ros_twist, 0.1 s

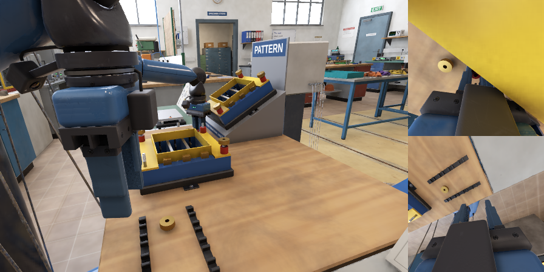R 334 -299 170, 0 0 -100, -9 -100 0, 42. L 468 357 19, 0 0 -100, 69 -72 0, 21. Base. Camera 410 -526 313, 8 94 -34, 99 -10 -4

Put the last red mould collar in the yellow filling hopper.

right_twist: {linear: {x: 0.000, y: 0.000, z: 0.000}, angular: {x: 0.00, y: 0.00, z: 0.00}}
right_gripper: {position: 0.042}
left_twist: {linear: {x: -0.002, y: -0.020, z: 0.118}, angular: {x: 0.00, y: 0.00, z: 0.00}}
left_gripper: {position: 0.000}
cmd_vel: {linear: {x: 0.000, y: 0.000}, angular: {z: 0.00}}
